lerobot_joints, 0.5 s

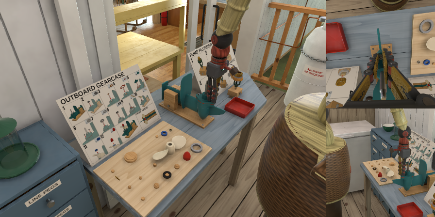R joints 5 26 41 93 0 20 -14, 540 -41 163, 0 0 -100, -17 99 0, 10. Torso joints 413. Base. Camera -74 652 764, 67 -45 -60, -56 -83 0
{"j1.pos": 4.6, "j2.pos": 26.2, "j3.pos": 40.6, "j4.pos": 92.5, "j5.pos": -0.3, "j6.pos": 20.4, "j7.pos": -14.2, "grip.pos": 8, "t1.pos": 413.4, "forward.pos": 0.0, "left.pos": 0.0, "turn_left.pos": 0.0}

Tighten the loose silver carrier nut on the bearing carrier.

{"j1.pos": 4.6, "j2.pos": 26.2, "j3.pos": 40.5, "j4.pos": 92.5, "j5.pos": 0.0, "j6.pos": 20.7, "j7.pos": -15.4, "grip.pos": 19, "t1.pos": 413.4, "forward.pos": 0.0, "left.pos": 0.0, "turn_left.pos": 0.0}
